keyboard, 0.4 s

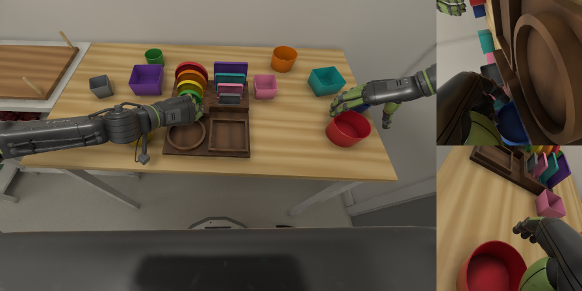R 390 427 320, -2 100 -4, -94 0 33, 96, tips 15 -23 117, 21 115 119, 4 116 119, -12 117 116, -28 112 97. L -96 454 389, 3 53 85, -100 0 4, 48, tips 15 -4 124, 15 -90 125, 6 -43 74, -10 -40 66, -21 -39 60. Base. Head -1 61. Camera 508, 0 87 49, 100 0 0

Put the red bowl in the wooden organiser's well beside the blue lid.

R> f3 thumb 0 -2 -1 index 0 -1 0 middle 0 -1 1 ring 0 -1 1
